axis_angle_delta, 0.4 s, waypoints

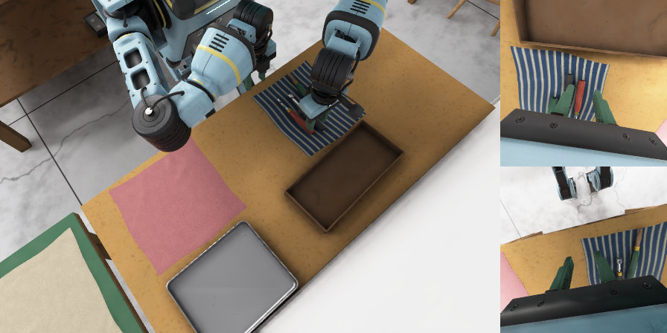R 333 -57 93, 0 -1 -100, 1 100 -1, 40. L 541 -15 82, 0 1 -100, -7 -100 -1, 36. Base. Camera 783 -406 796, -33 22 -92, 63 77 -4

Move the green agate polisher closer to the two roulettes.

right position: 0.0 0.0 0.0
left position: -9.6 7.3 -3.1; rotation: -0.04 0.08 -1.00 5.1; gripper: 3.3
base: 0.0 0.0 0.0
